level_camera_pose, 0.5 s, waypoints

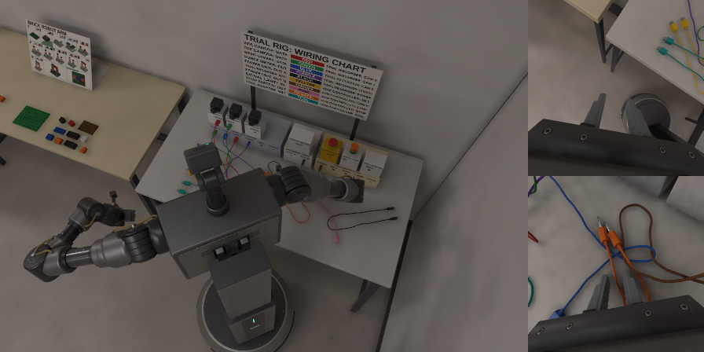R 33 1854 948, -24 87 44, 88 1 47, 24. L -600 1665 713, 1 93 37, 100 0 -4, 36. Base. Camera 1874, -1 88 48, 100 1 0
R508964487476587544588501547024 L350916428501593537600500496036 B500500500

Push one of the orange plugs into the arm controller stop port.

R508964487476587544588501547000
